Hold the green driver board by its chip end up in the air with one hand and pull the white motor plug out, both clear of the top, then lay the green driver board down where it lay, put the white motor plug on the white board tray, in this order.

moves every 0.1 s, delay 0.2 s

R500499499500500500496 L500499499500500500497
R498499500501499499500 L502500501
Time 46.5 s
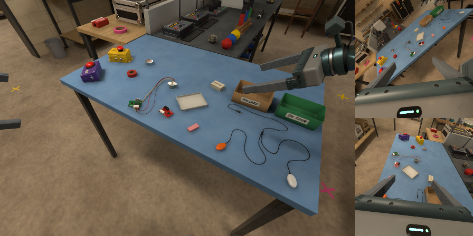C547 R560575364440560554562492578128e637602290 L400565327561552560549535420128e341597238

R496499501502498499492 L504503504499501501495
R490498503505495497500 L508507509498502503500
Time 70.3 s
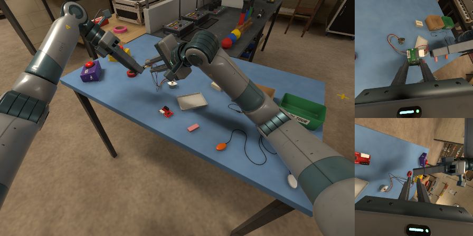C547 R472583395440551561450416521020e577600333 L461593401566575500556450434039e398576324

R493507510
R495505508501501500500
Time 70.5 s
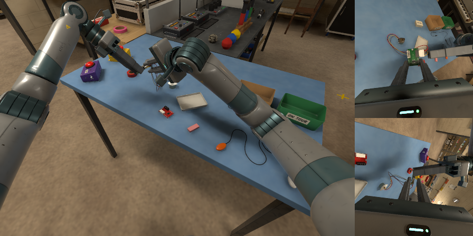C547 R470584396445549567450416521020e573601333 L461593401566575500556450434039e398576324

R498503507
R501501506
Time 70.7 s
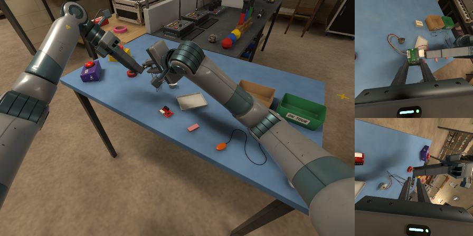C547 R469586398447549569450416521020e571601333 L461593401566575500556450434039e398576324

R501500505
R501499504
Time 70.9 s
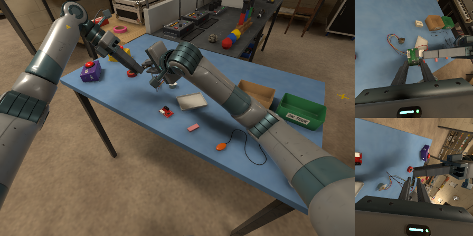C547 R468587400447549570450416521020e571602333 L461593401566575500556450434039e398576324

R501500503
hold
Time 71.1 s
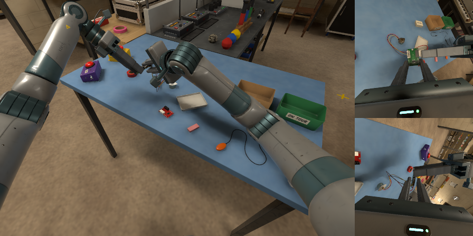C547 R468587401447549570450416521020e571602333 L461593401566575500556450434039e398576324

hold
hold
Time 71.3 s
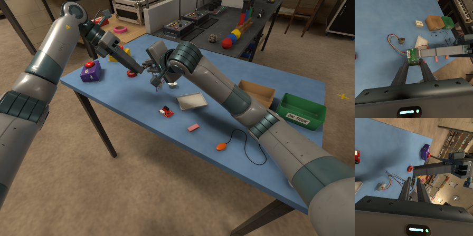C547 R468587402447549570450416521020e571601333 L461593401566575500556450434039e398576324

R500499500
R500498501500500500480
hold
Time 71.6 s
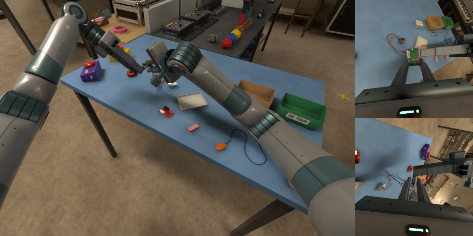C547 R468587402447549570450416521020e571602333 L461593401566575500556450434039e398576324

hold
R501499499
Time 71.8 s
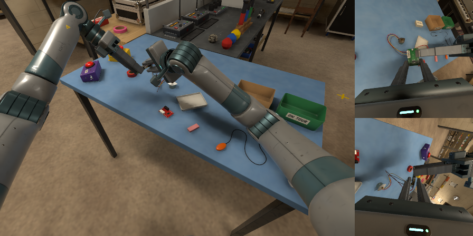C547 R468587402447549570450416521008e571601333 L461593401566575500556450434039e398576324

hold
hold
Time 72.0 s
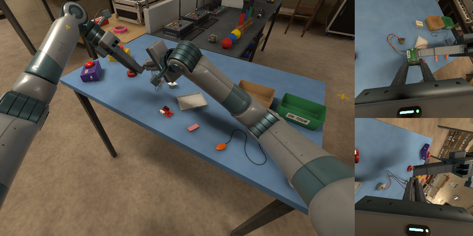C547 R468587402447549569450416521006e571601333 L461593401567575500556450434039e398576324

hold
hold
